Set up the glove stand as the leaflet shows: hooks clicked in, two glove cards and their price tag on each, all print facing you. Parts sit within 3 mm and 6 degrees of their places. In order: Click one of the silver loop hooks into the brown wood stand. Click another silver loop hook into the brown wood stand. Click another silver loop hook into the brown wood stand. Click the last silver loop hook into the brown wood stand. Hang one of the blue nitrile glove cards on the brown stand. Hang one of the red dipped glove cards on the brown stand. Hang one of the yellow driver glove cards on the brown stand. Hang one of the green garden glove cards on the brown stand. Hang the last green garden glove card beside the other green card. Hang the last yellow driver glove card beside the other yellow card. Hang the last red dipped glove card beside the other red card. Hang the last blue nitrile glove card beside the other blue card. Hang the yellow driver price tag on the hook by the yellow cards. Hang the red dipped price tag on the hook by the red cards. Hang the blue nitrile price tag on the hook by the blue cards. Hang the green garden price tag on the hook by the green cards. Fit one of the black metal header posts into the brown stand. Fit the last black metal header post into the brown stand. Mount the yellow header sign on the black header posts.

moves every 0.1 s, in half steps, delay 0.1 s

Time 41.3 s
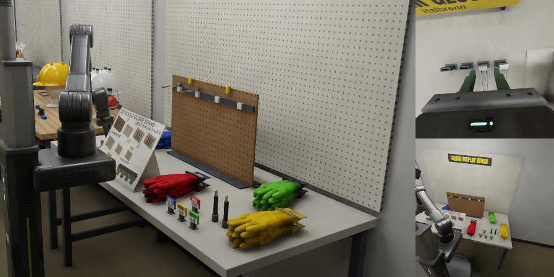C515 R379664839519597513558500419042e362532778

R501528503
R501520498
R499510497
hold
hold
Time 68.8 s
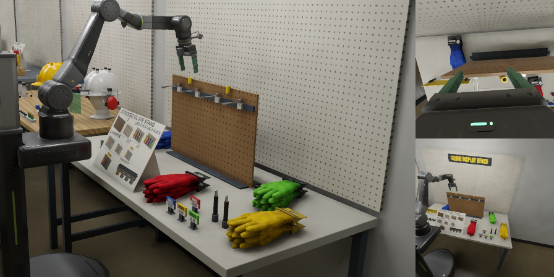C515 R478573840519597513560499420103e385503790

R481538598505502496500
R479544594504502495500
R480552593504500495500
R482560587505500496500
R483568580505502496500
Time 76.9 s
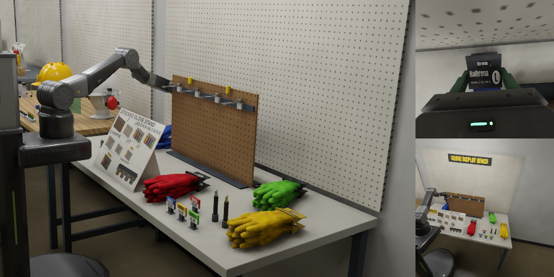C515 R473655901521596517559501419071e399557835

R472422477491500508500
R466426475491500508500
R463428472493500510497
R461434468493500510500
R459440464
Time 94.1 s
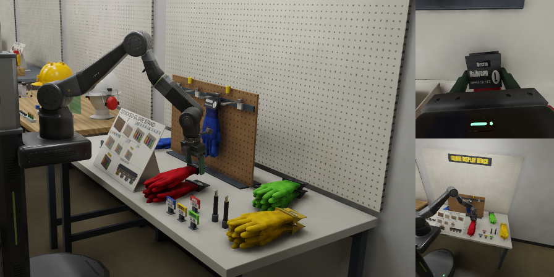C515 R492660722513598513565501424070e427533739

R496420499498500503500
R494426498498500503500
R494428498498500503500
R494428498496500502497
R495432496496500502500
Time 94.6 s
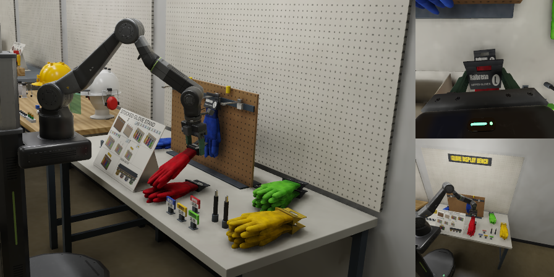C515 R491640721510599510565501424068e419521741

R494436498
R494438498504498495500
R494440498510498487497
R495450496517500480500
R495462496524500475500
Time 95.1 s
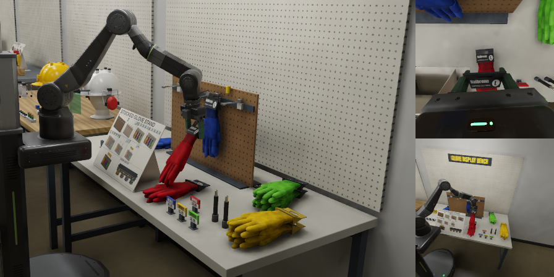C515 R490623721514598512566500425066e410513741

R494470498525500474500
R496470499524500475500
R496458499520500477500
R497444500516500482500
R496448499511500488500
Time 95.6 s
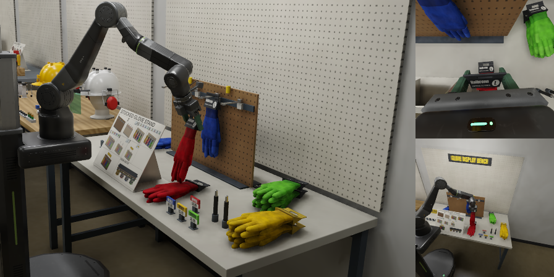C515 R490614720535588531565500424066e401506736

R496460499508500493497
R497478500504500495500
hold
hold
hold
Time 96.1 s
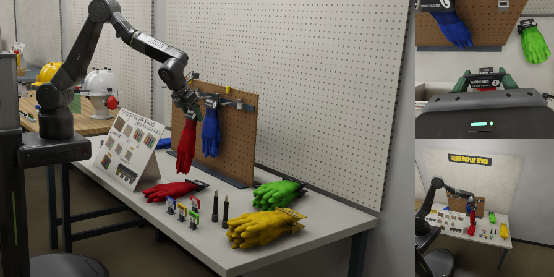C515 R489606720542584536565500424065e396503735

hold
hold
R490496520
R483496542500502500500
R474494568498504499500
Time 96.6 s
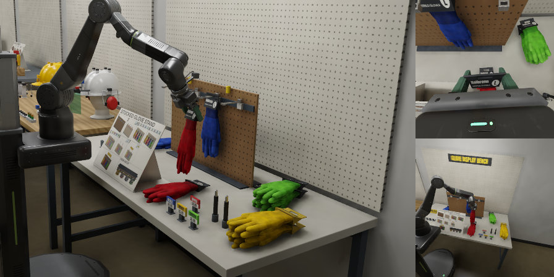C515 R489606721541584536565500424064e395503735

R465492586497504498500
R461492598497504498500
R460492600500504497497
R460494603500504497500
R460494603498504496500
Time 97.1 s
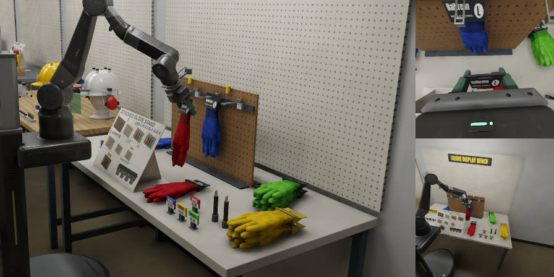C515 R481605744544583533562497422064e386496747

R460492603498506496500
R460490603501506496500
R459492604505504494500
R459492602505502494500
R464492591505500494500
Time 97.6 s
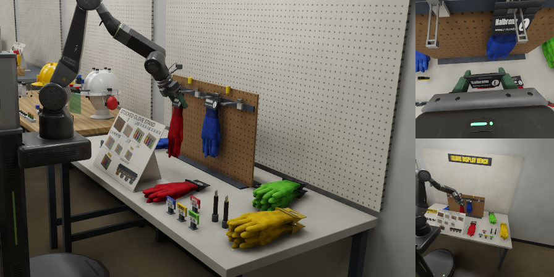C515 R472603772550581530558495419063e375491758

R469494577506500495500
R478494556505500496500
R484494538504500498500
R490498520
hold
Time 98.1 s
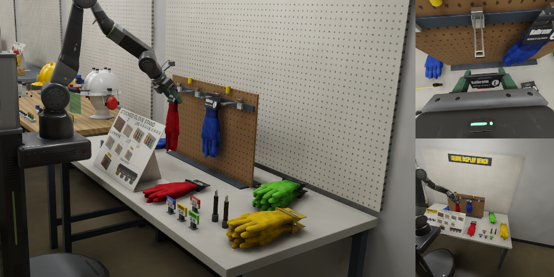C515 R466602790553578533557495418063e369490763

hold
hold
hold
hold
R501498498
hold
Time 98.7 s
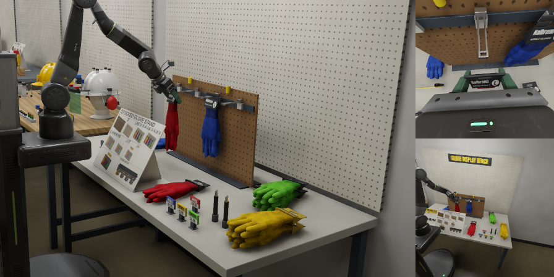C515 R465602791553578533558496418063e369490764

R498498499
hold
hold
R510498510
R523498520
R534500528
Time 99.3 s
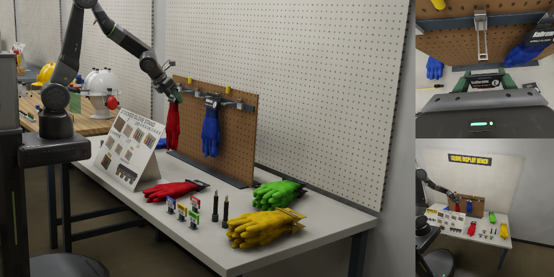C515 R467602792553578533558496418063e370490764

R540498530
R540498533
R540498533
R542498531
R540498530
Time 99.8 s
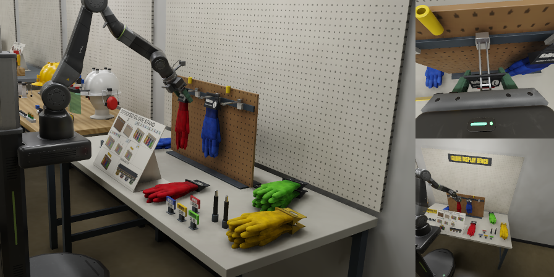C515 R478602801553578533558496418063e378494769

R535496526
R528498523
R515498514
hold
R498496499
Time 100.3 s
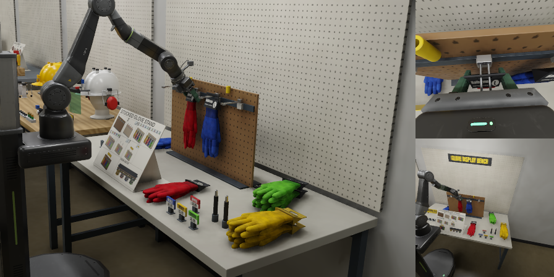C515 R486602806553578533558496418063e384497773

hold
hold
hold
R498500499503500500496
R498502499502500501540
R498502499500500500500
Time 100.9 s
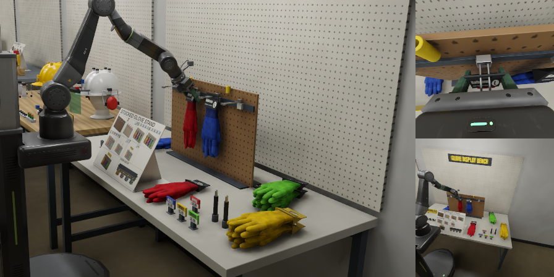C515 R486603806553577534558497418063e384497773

hold
R496498499
hold
hold
hold
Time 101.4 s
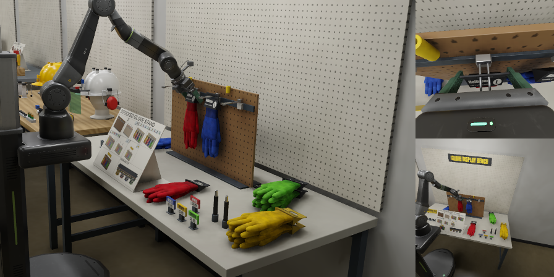C515 R486603806553578534558496418103e385497773

hold
hold
hold
hold
hold
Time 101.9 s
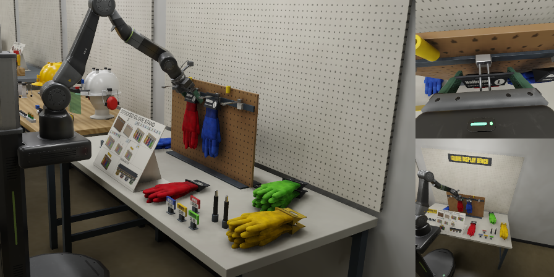C515 R486603806553578534558496418103e385497773

hold
hold
hold
R484494491
R472488481
R455482466
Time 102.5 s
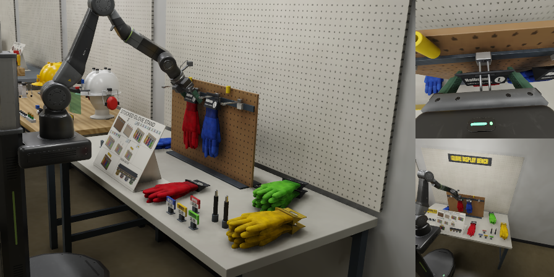C515 R485602805553578534558496418103e384497772

R444480458
R435478453
R433480452
R441486456
R450490463
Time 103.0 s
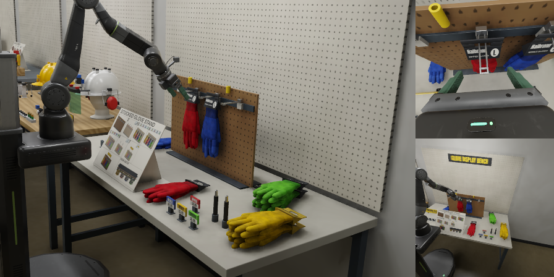C515 R469597794554577534557496418103e370490765

R462496474
R473498482
R486500489
hold
hold
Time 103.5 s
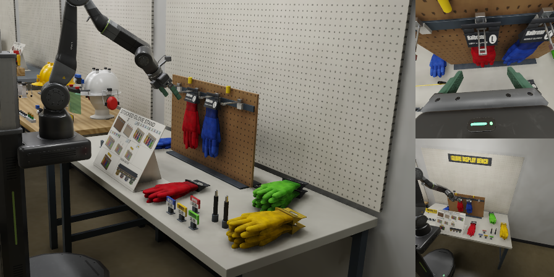C515 R462596788553577534558496418103e362488761

R499498502
hold
hold
B500496500
B499488500
B497479500
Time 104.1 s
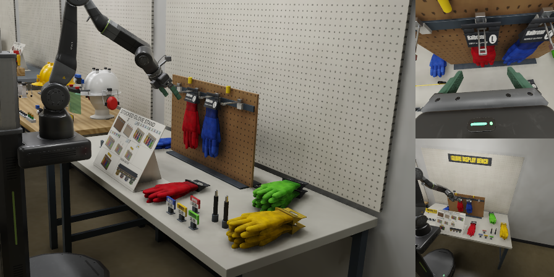C515 R462596788553578534558496418103e362488761

B496471500
B496464500
B495456500
B494450500
B493444500
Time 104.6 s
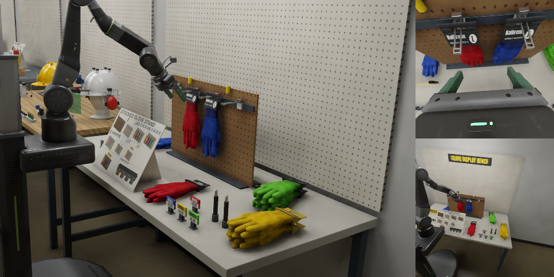C515 R470596774553578534557496418103e370488746

B493439500
B492435500
B492432499
B492430499
B492428500
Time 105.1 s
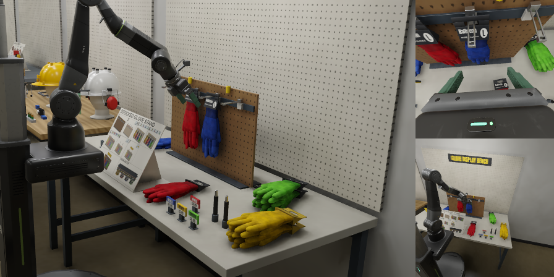C515 R486596745553578534557496418103e386488717

B491429500
B491430500
B492432500
B493435500
B493439500
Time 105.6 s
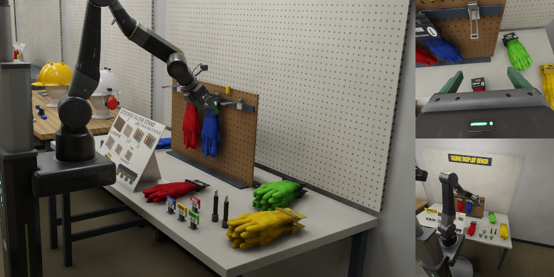C515 R504596711553578534557496418103e404488684

B493444500
B494450500
B495457499
B496464499
B497472500
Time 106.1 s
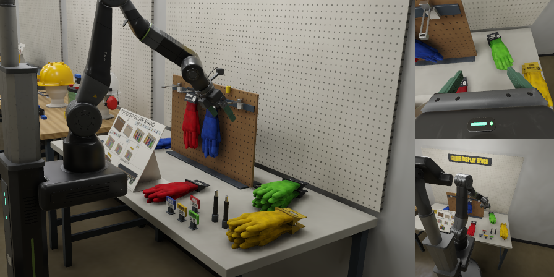C515 R518596685553578534557497418103e418488658

B498480500
B498489500
hold
hold
hold
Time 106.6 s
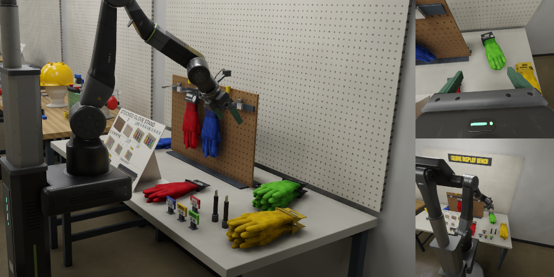C515 R523596677553578534557496418103e423488650

hold
hold
hold
hold
R510510490498500503500
R524526478495500506500
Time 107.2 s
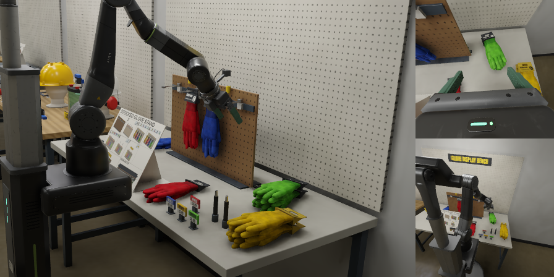C515 R523596677553578534557496418103e423488650

R541544466493502510500
R551554456492502511500
R558560449490500513500
R561564446490500513500
R562566444490500513500
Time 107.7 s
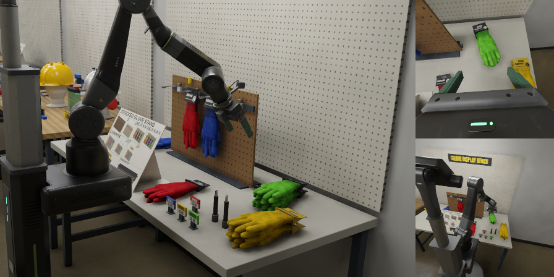C515 R534608668546584529557497418103e440493651

R562564444490500513500
R562564447490500513500
R561564446490500513500
R561564446493500512500
R560562447493500512500
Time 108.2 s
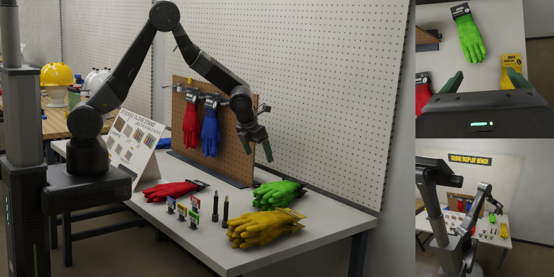C515 R551626653534591522558498419103e464507649

R560562447493500512500
R560564447493500512500
R557566448492500511500
R553566452493500510500
R544564461494500508500
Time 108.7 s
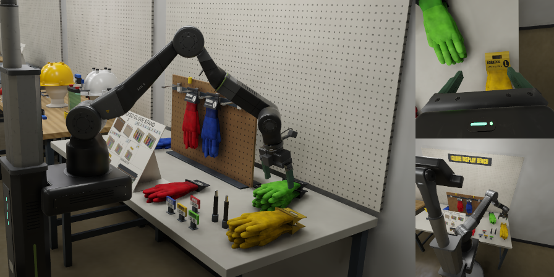C515 R567644638522596516559500419103e484527643

R533558470495500506500
R518546483495500504500
R505532494
R498516499
hold
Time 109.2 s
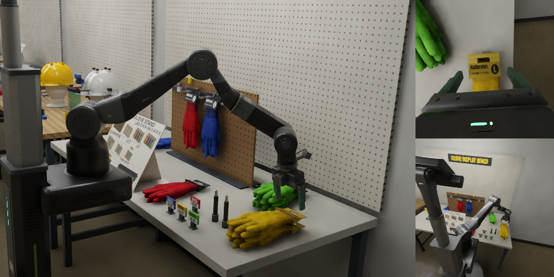C515 R575658631516598512559500419103e494542641

hold
hold
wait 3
R498496503
hold
hold
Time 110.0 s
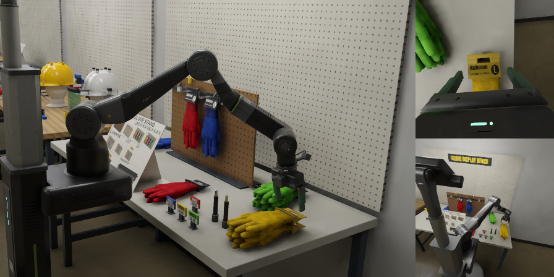C515 R575659631517598512559500419103e494542641

hold
R494516501500502503500
R493532502499502504500
R496542502
R497542500
R496538499
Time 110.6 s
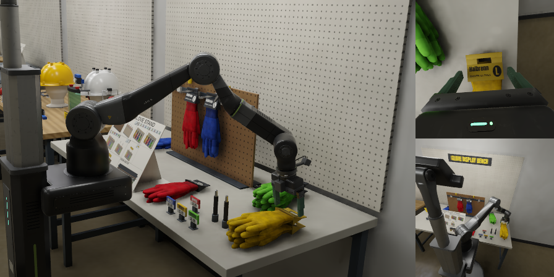C515 R574665631515598512558501419103e496546641

R497530500
R497516500
hold
hold
R497496500500500500497
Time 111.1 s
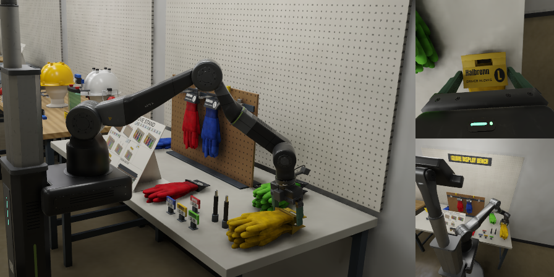C515 R574672631515598512558501419103e499551641

hold
R500498500
R500498500500500500497
R497498500
R497498500500500500497
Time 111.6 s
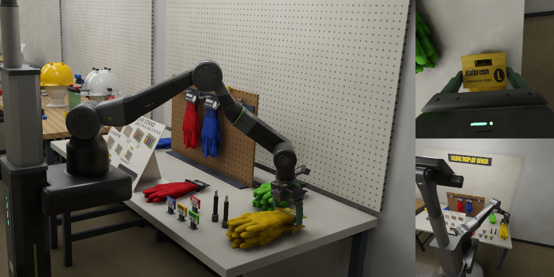C515 R574672631515598512558501419097e499551641

hold
R497498500501500498497
hold
R497498500500500500497
hold
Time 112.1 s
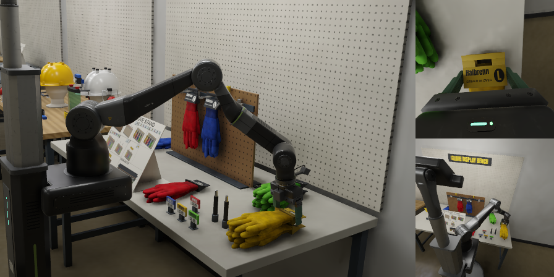C515 R574672631515598512558501419091e499551641

R497498500500500500497
hold
R497496500500502500497
hold
R497498500500500500497
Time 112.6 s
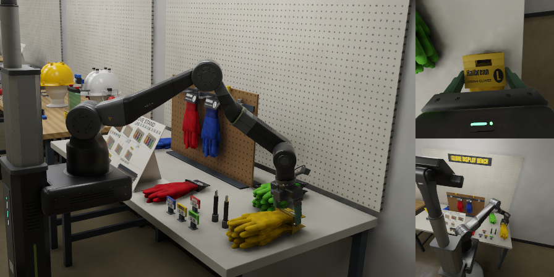C515 R574672631515598512558501418087e499551641

hold
R497498500500500500497
hold
R498498499500500500497
hold
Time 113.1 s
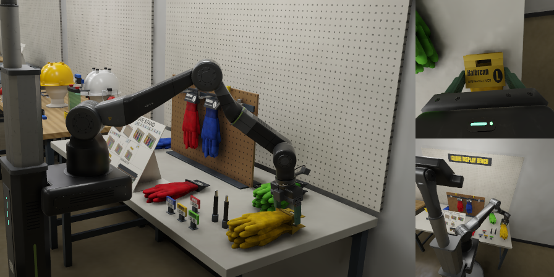C515 R574672631515598512558502418083e499551641

R497498500500500500497
hold
R499496502500500500497
hold
R497498500498500499497
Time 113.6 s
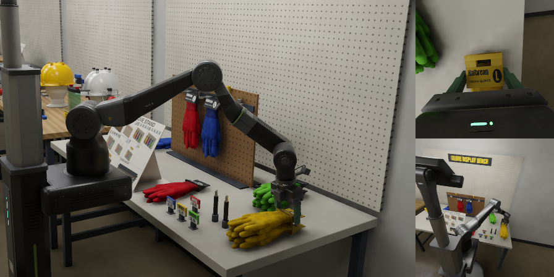C515 R574672631514598512558502418080e499551641

hold
R497498500500500500497
hold
R497498500501500498497
hold
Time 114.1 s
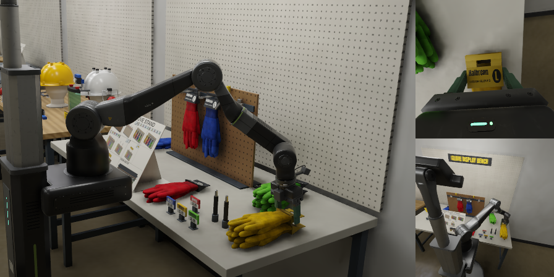C515 R574672631515598512558501418076e499551641

R497498500500500500497
hold
hold
R498496499500500500497
hold
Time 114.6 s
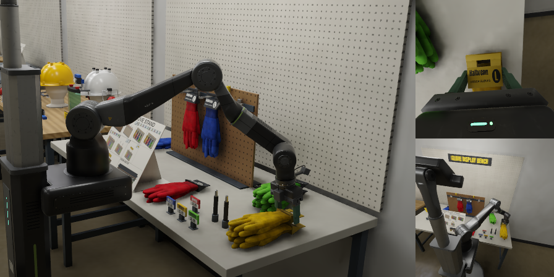C515 R574672631515598512558501418073e499551641

R497494500500500500497
R497480500
R497460500499500502500
R497438500497500500497
R497424500496500502500
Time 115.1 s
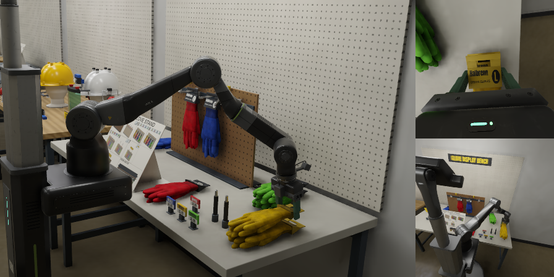C515 R574666631514598512558501418071e497548641

R496416499498500503500
R496418499498500503497
R494422498498500503500
R496424499498500503500
R495426496498500503497
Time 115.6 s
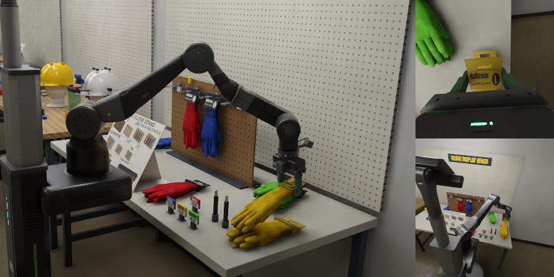C515 R573645631512599509558501418068e491537642

R494428498496500502500
R494432498496500502500
R494436498
R494438495504500495497
R492440497510500487500
